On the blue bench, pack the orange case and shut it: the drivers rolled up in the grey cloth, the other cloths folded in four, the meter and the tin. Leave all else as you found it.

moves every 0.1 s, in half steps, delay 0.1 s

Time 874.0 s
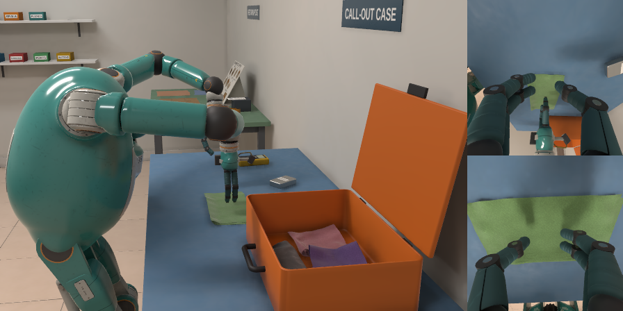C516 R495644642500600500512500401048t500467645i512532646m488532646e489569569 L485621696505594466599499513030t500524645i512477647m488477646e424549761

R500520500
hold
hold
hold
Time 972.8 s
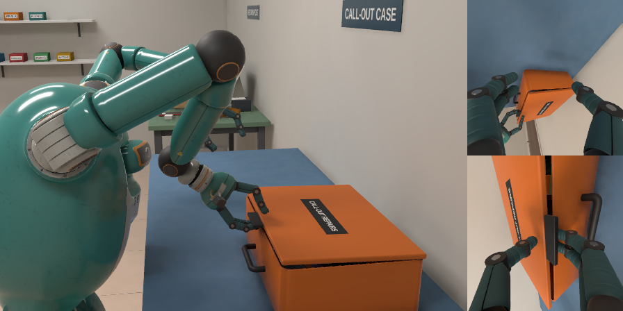C516 R511616530578561510439579492024t500479646i512520647m488520646e492520488 L494594627544585471586469541085t500552645i512450646m488449647e402536678

R500500500
R500502500
R500504500e507514490
R500506500e509518487
R500506498m500498500e509520487
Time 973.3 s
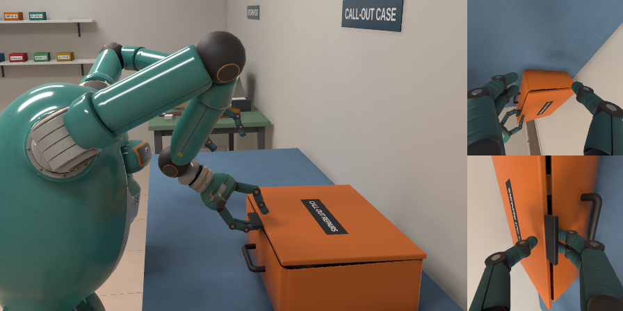C516 R511617530578561510439579492024t500479646i512520647m488520646e493521487 L494594627544585471586469541085t500552645i512450646m488449647e402536678

R500506500e509520487
R500508500e509522489
R500506500e509520489
R500506500m500499500e509520487
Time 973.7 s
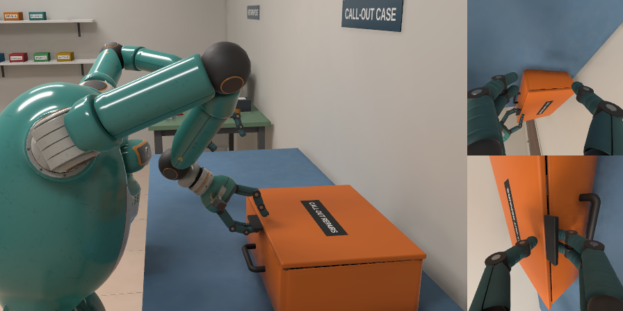C516 R511618530578561510439579492024t500479646i512520647m488520646e495525484 L494594627544585471586469541085t500552645i512450646m488449647e402536678

R500506500e507516490
R500506500i500501500
R500508500i500501500m500501500
R500508500
